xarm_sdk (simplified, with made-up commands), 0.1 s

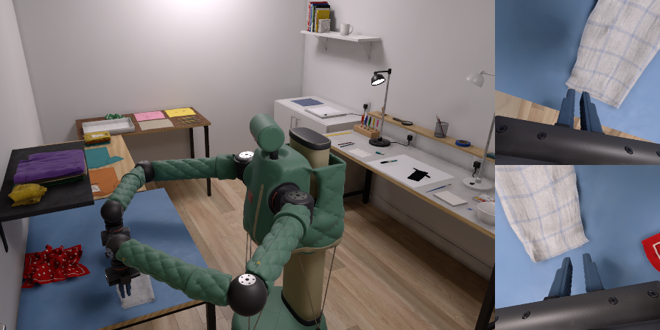R 771 -25 59, 1 8 -100, 100 -6 1, 18. L 779 214 60, 1 -4 -100, -99 -15 0, 10. Base. Camera 838 1439 1065, -38 -84 -40, -91 41 0
right.set_servo_cartesian([771.2, -24.7, 58.6, 179.6, -4.8, 86.5])
right.set_gripper_position(140)
left.set_servo_cartesian([778.8, 214.2, 60.0, -179.8, -2.5, -81.5])
left.set_gripper_position(77)
base.move(0.0, 0.0, 0.0)

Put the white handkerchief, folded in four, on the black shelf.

right.set_servo_cartesian([767.1, -38.5, 68.1, 179.6, -7.2, 83.8])
right.set_gripper_position(163)
left.set_servo_cartesian([775.3, 208.3, 72.7, -180.1, -2.9, -73.9])
left.set_gripper_position(100)
base.move(0.0, 0.1, 0.0)
